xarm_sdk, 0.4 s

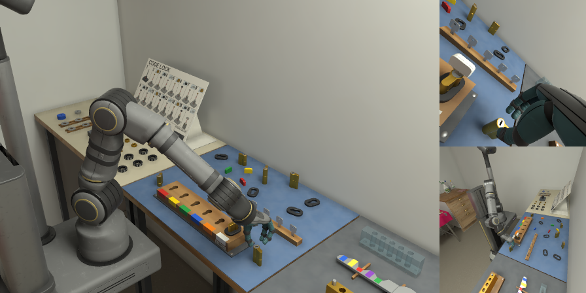R 354 -285 70, 0 0 -100, 98 -21 0, 25, tips 13 21 105, 18 58 105, 3 58 105. Base. Camera -308 -900 823, 58 67 -47, 76 -65 1
arm.set_servo_cartesian([354.3, -285.3, 70.5, -180.0, 0.0, 78.1])
arm.set_gripper_position(261)
arm.move_thumb(12.6, 20.7, 104.6)
arm.move_index(17.7, 57.8, 105.5)
arm.move_middle(3.5, 58.3, 105.2)
base.move(0.0, 0.0, 0.0)

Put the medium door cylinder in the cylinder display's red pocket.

arm.set_servo_cartesian([354.8, -285.1, 52.5, -180.0, 0.0, 78.1])
arm.set_gripper_position(260)
arm.move_thumb(12.7, 20.0, 104.7)
arm.move_index(17.7, 58.2, 104.7)
arm.move_middle(3.5, 57.8, 105.4)
base.move(0.2, 0.2, 0.0)
